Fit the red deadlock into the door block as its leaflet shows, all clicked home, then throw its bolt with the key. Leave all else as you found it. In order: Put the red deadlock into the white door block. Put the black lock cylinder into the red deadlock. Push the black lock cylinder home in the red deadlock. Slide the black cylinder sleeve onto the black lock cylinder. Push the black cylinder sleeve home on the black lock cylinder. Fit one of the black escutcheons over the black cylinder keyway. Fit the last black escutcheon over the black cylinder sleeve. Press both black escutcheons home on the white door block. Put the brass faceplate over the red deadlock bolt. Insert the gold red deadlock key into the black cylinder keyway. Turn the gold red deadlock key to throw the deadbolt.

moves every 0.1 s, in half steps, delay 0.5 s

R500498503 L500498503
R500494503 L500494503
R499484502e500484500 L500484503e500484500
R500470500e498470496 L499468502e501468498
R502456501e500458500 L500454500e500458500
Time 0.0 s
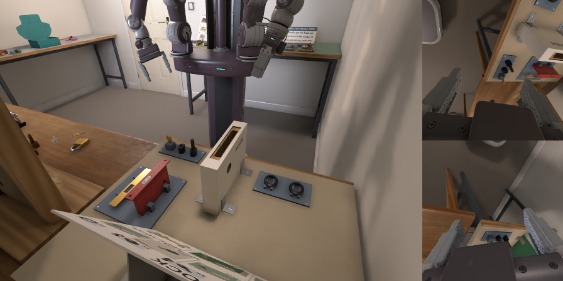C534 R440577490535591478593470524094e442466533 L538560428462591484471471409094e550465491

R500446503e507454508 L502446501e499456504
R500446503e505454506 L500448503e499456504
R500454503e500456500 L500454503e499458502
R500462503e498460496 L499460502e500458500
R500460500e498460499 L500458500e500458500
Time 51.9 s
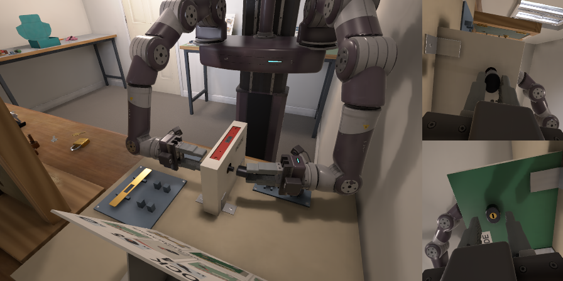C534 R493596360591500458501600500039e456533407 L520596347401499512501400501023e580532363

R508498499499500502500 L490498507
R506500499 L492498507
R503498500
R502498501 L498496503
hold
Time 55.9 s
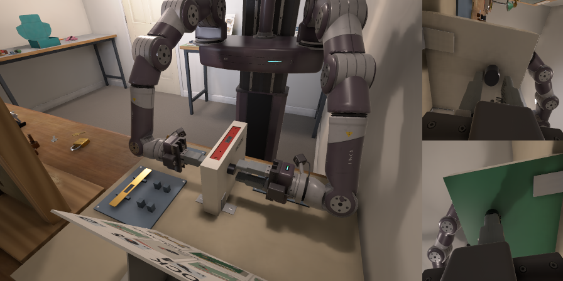C534 R497596358591500458500600500000e458533406 L515596350410500544500400500031e574540363

L500496503
R504498501 L496496505
R511498498 L494498505
R516498495 L490498507
R520498493 L486498509
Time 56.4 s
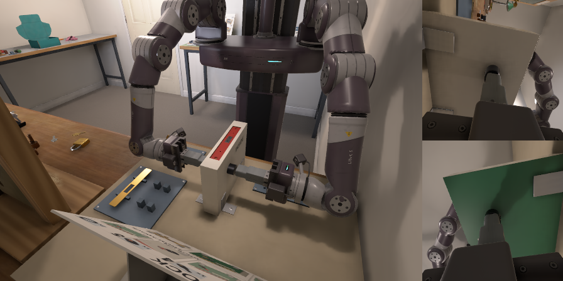C534 R497596358591500458500600500000e458533406 L514597350410500544499400499000e574540363

R523498492 L481500513
L475500517
R515498496
R500498503 L479500515
R490498507 L491498509
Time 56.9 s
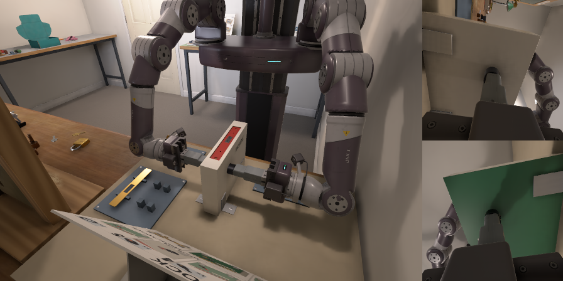C534 R497596358591500458500600500000e458533406 L513596350410501543499400500000e573539363

R483498510 L508500499
R483498510 L519500494
R492498507 L522498494
L515496496
L508496499
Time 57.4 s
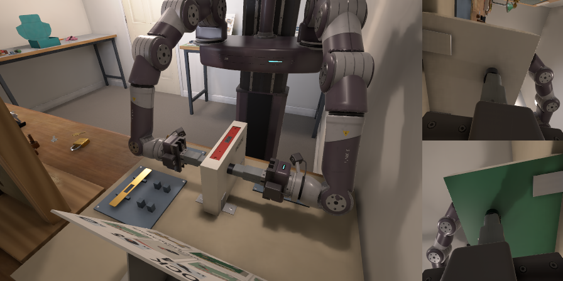C534 R496596358591500458500600500000e457533406 L513596351410500543500400500000e572539363

hold
hold
hold
R496488502499506502540 L500498500494496498540
R490474503498516506540 L502496497486490495540
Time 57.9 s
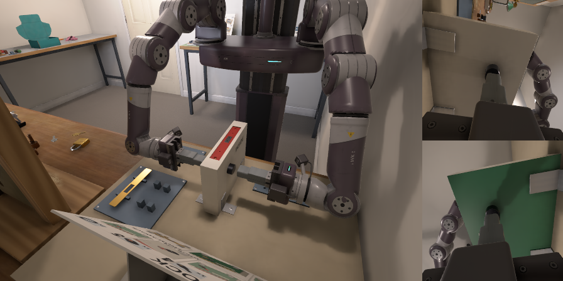C534 R493596359591500458500600500000e456534407 L516596349410500544499400499000e575540363

R486452505497528515540 L508492493475480490540
R486434505494538522540 L513492489465474484518
R496420505492544531540 L522492486456470475500
R512416501493546537537 L529490484452470470500
R532422496498542540500 L537490480450472466500
